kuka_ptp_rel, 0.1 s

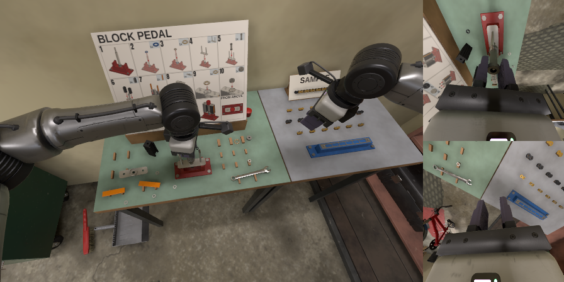R joints 98 66 -92 114 94 -83 7, 481 -318 203, 13 12 -98, 67 -74 0, 26. L joints 91 21 -92 104 90 -88 -21, 470 19 147, 0 0 -100, -97 26 0, 22. Torso joints 272. Base. Head -8 60. Camera 226 -10 604, 49 -7 -87, -14 -99 0

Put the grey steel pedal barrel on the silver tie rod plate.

L: PTP_REL {A1 -0.55, A2 0.00, A3 -0.34, A4 -0.05, A5 -0.63, A6 0.38, A7 0.00}
L: GRIP(17.6)
